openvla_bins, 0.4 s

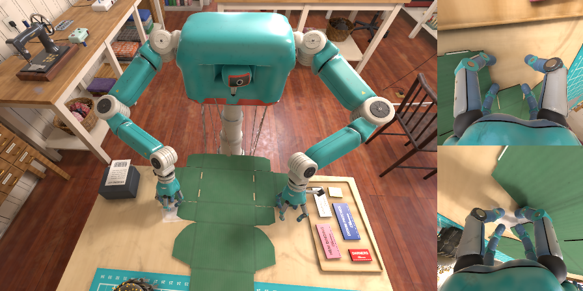R -188 228 784, -2 86 50, 100 5 -5, 29, tips 0 -21 123, 19 0 122, 0 22 123, -21 0 123. L 263 249 750, -2 86 51, 65 40 -65, 64, tips 0 40 123, 38 0 123, 0 -38 123, -40 0 123. Base. Camera 1683, -2 -58 -81

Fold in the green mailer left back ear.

130 106 144 128 128 128 61 128 128 128 129 128 129 128 128 128 128 128 128 130 106 145 129 127 127 137 128 128 128 130 128 129 128 127 128 128 128 128 128 128 128
